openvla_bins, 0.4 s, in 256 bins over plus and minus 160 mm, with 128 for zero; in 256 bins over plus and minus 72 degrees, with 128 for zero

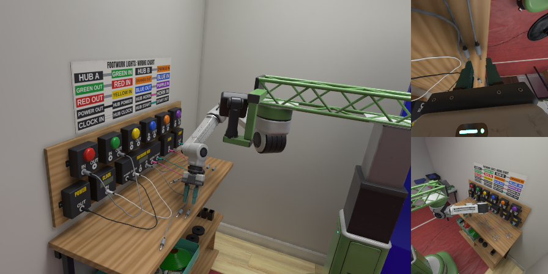R -73 286 1233, -18 98 -9, 97 16 -20, 30. Base. Camera 753, 9 -94 -33

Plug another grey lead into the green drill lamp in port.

125 161 139 128 127 128 1 128 128 128
